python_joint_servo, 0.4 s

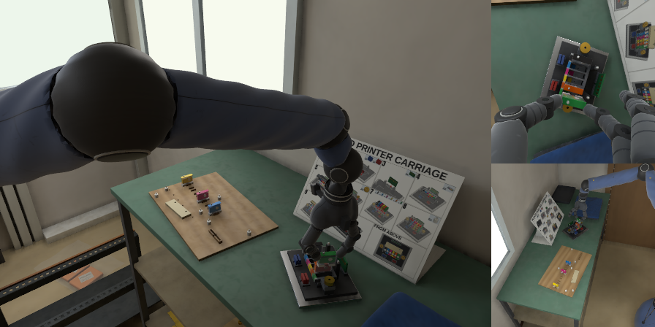R joints 61 143 -98 83 -55 29 134, -159 -1051 126, 15 -9 -99, -8 -99 7, 67, tips 0 -30 176, 15 90 178, -15 29 180. Torso joints 626. Base. Camera -691 -567 736, 79 -39 -47, -45 -89 -1
arm.servo_j([1.057, 2.493, -1.710, 1.457, -0.965, 0.514, 2.339])
arm.gripper.move(0.067)
arm.move_thumb(0.000, -0.030, 0.176)
arm.move_index(0.015, 0.090, 0.178)
arm.move_middle(-0.015, 0.029, 0.180)
torso.move(0.626)
base.move(0.000, 0.000, 0.000)

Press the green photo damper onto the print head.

arm.servo_j([1.176, 2.530, -1.755, 1.430, -0.911, 0.565, 2.307])
arm.gripper.move(0.052)
arm.move_thumb(0.000, -0.017, 0.172)
arm.move_middle(-0.015, 0.011, 0.175)
base.move(0.000, 0.000, 0.001)
